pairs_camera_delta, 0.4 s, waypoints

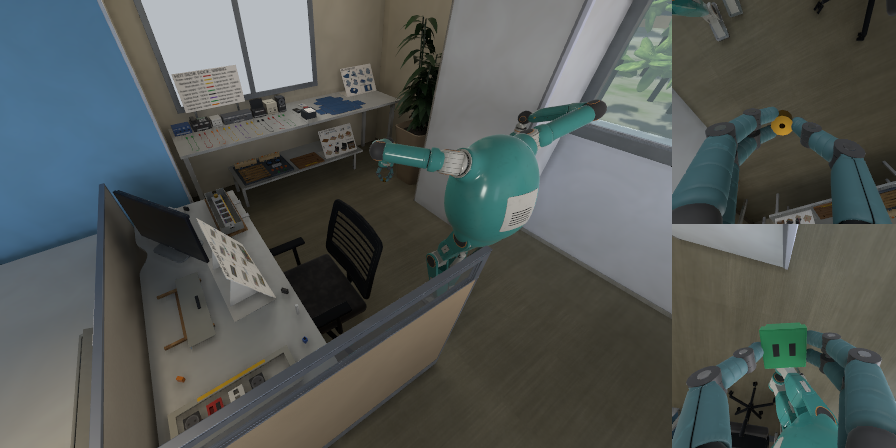R 1078 -427 1738, 3 75 66, 75 42 -52, 42, tips 0 -29 145, 12 29 146, -12 29 146. L 305 -287 1770, 2 74 67, -100 6 -3, 13, tips 0 16 145, 12 -14 146, -12 -15 147. Base. Camera 1815, -3 -75 -66

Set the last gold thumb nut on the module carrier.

R: position x=-1 y=+0 z=+0 rotation rx=+0.1 ry=+0.0 rz=+0.0 grip=-15 thumb thumb_x=+0 thumb_y=+28 thumb_z=-10 index index_x=+0 index_y=-24 index_z=-8 middle middle_x=+0 middle_y=-24 middle_z=-8 | L: position x=+0 y=+1 z=+0 rotation rx=-0.1 ry=+0.0 rz=+0.0 grip=-13 thumb thumb_x=+0 thumb_y=-16 thumb_z=-7 index index_x=+0 index_y=+13 index_z=-5 middle middle_x=+0 middle_y=+12 middle_z=-4 | base forward=+105 left=+56 turn_left=+9.7
